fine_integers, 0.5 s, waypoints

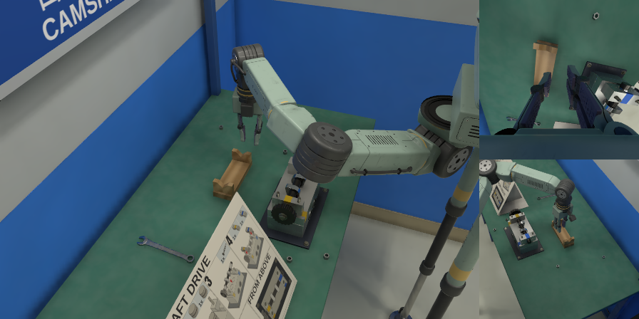R 711 -8 155, -1 0 -100, -98 -21 1, 28. Base. Camera 354 908 945, 29 -68 -67, -93 -37 -3
71103,-835,15507,24381,-19724,-68,2798,0,0,0

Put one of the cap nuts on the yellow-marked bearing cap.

84300,-14138,12117,25629,-18131,-18,2799,15,2,0
